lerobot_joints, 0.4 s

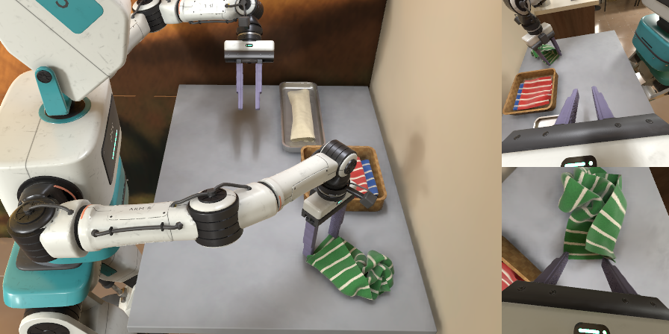R joints 99 11 -109 49 -72 86 88, 598 -128 16, -4 -3 -100, -79 -61 5, 83. L joints 103 62 -90 88 -42 84 -68, 461 211 178, -8 -71 -70, -99 11 0, 33. Torso joints 302. Base. Camera 357 -829 938, 8 72 -68, 99 -10 0
{"right_j1.pos": 98.7, "right_j2.pos": 10.5, "right_j3.pos": -109.2, "right_j4.pos": 48.9, "right_j5.pos": -72.1, "right_j6.pos": 85.5, "right_j7.pos": 87.9, "right_grip.pos": 65, "left_j1.pos": 102.5, "left_j2.pos": 62.0, "left_j3.pos": -90.4, "left_j4.pos": 87.8, "left_j5.pos": -42.4, "left_j6.pos": 84.0, "left_j7.pos": -68.2, "left_grip.pos": 26, "t1.pos": 302.3, "forward.pos": 0.0, "left.pos": 0.0, "turn_left.pos": 0.0}

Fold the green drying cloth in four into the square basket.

{"right_j1.pos": 98.9, "right_j2.pos": 11.4, "right_j3.pos": -109.4, "right_j4.pos": 50.5, "right_j5.pos": -72.1, "right_j6.pos": 85.9, "right_j7.pos": 88.5, "right_grip.pos": 69, "left_j1.pos": 102.6, "left_j2.pos": 61.9, "left_j3.pos": -90.4, "left_j4.pos": 87.8, "left_j5.pos": -42.4, "left_j6.pos": 84.0, "left_j7.pos": -68.1, "left_grip.pos": 26, "t1.pos": 302.2, "forward.pos": -0.1, "left.pos": 0.1, "turn_left.pos": 0.0}
